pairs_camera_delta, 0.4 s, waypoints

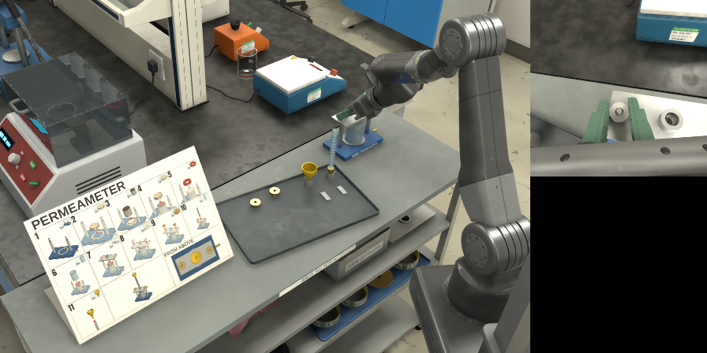R 231 -184 1754, -58 25 77, 59 -52 62, 23. Base. Camera 1140, 1 -76 -65

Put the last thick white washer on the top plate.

position x=+0 y=+3 z=+2 rotation rx=+0.2 ry=-0.5 rz=-0.2 grip=+15 | base forward=+1 left=+0 turn_left=+0.0
